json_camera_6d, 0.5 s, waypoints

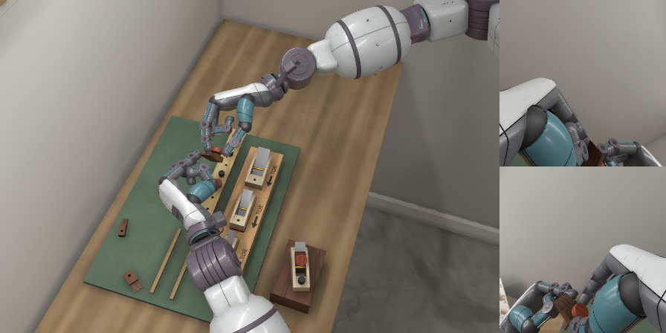R -68 -44 1129, -28 95 -16, -95 -25 18, 9, tips 22 38 153, 24 79 155, 9 56 79. L -112 -17 1109, 29 -72 63, 96 24 -16, 0, tips 29 -55 100, 26 -61 154, 8 -54 93. Base. Camera 1130, 1 -58 -81
{"right": {"position": [-0.068, -0.044, 1.129], "rotation": [-0.129, -0.206, -0.970, -0.951, -0.250, 0.179], "gripper": 0.009, "thumb": [0.022, 0.038, 0.153], "index": [0.024, 0.079, 0.155], "middle": [0.009, 0.056, 0.079]}, "left": {"position": [-0.112, -0.017, 1.109], "rotation": [0.035, -0.648, -0.761, 0.956, 0.244, -0.164], "gripper": 0.000, "thumb": [0.029, -0.055, 0.100], "index": [0.026, -0.061, 0.154], "middle": [0.008, -0.054, 0.093]}, "base": [0.000, 0.000, 0.000]}

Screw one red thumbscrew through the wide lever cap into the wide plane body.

{"right": {"position": [-0.068, -0.044, 1.129], "rotation": [-0.130, -0.205, -0.970, -0.951, -0.251, 0.180], "gripper": 0.000, "thumb": [0.023, 0.050, 0.150], "index": [0.025, 0.066, 0.150], "middle": [0.009, 0.056, 0.079]}, "left": {"position": [-0.111, -0.017, 1.109], "rotation": [0.036, -0.647, -0.761, 0.956, 0.245, -0.163], "gripper": 0.000, "thumb": [0.029, -0.055, 0.100], "index": [0.025, -0.060, 0.154], "middle": [0.008, -0.055, 0.093]}, "base": [0.000, 0.000, 0.000]}
